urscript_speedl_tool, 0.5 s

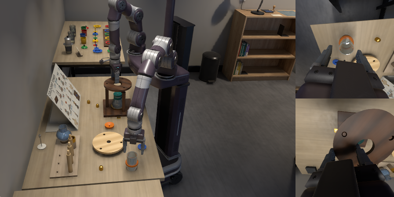R -170 899 1701, 0 100 0, 41 0 -91, 66. L -15 973 1082, 0 100 0, -100 0 10, 78. Base. Camera 1103, 3 52 85, 100 -6 0

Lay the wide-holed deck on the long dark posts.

speedl(in_tool([0.000, 0.001, 0.035, 0.00, 0.00, 0.00]), a=5) # right
rq_move(105) # right
speedl(in_tool([0.000, 0.000, 0.000, 0.00, 0.00, 0.00]), a=5) # left
rq_move(44) # left
set_base([0.000, 0.000, 0.000])
